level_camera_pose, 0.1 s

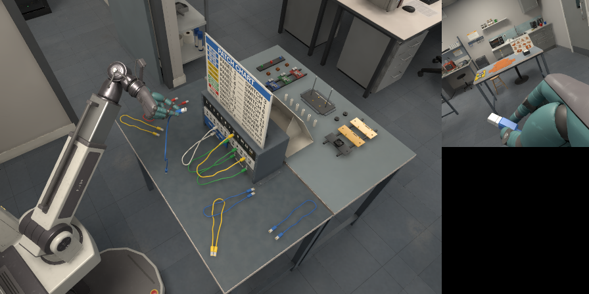R -155 809 755, 88 47 6, 6 0 -100, 0, tips 19 40 122, 16 64 122, 7 32 70, -8 28 64, -17 31 56. Base. Camera 1400, 0 80 59, 100 0 0
R461702439588547506506500400000t500500500i500500500m500500500r500500500l500500500 B500500500

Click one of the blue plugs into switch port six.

Rt500512495i502488497m500500501r500500499l500500501
